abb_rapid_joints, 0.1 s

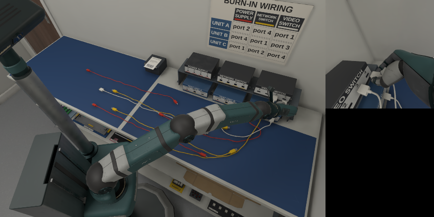R joints -17 65 46 9 72, 884 287 1019, 41 72 -56, 84 -54 -9, 10, tips 16 27 124, 16 58 125, 7 45 63. Torso joints 632. Base. Camera 328 -279 1819, -3 62 -78, 99 -8 -10
MoveAbsJ [-16.8,64.8,46.0,9.3,71.9], vmax, fine, tool0;
g_MoveTo 9.7;
Set_thumb [15.7,26.8,124.3];
Set_index [15.8,58.5,124.9];
Set_middle [6.8,44.6,62.6];
Set_torso [632.0];
Set_base [0.0,0.0,0.0];

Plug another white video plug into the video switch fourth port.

MoveAbsJ [-17.0,65.1,44.5,11.1,69.9], vmax, fine, tool0;
g_MoveTo 0.0;
Set_thumb [16.6,34.0,123.0];
Set_index [16.6,51.8,122.8];
Set_middle [6.8,44.7,62.6];
